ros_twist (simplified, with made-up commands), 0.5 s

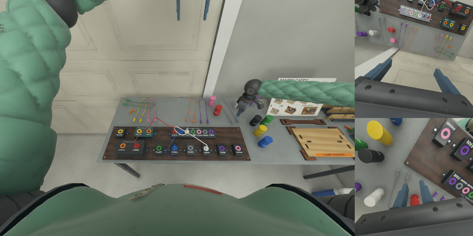R 633 -419 178, -6 -5 -100, -72 70 1, 29. L 841 -70 634, 0 0 -100, 0 100 0, 110. Base. Head 0 54. Camera 139 -6 818, 58 0 -82, 0 -100 0

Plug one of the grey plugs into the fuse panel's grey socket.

right_twist: {linear: {x: 0.083, y: -0.089, z: -0.078}, angular: {x: -0.25, y: 0.33, z: -0.58}}
right_gripper: {position: 0.029}
left_twist: {linear: {x: 0.000, y: 0.000, z: 0.000}, angular: {x: 0.00, y: 0.00, z: 0.00}}
left_gripper: {position: 0.110}
cmd_vel: {linear: {x: 0.000, y: 0.000}, angular: {z: 0.000}}
head: {pan: 0.00, tilt: 0.00}
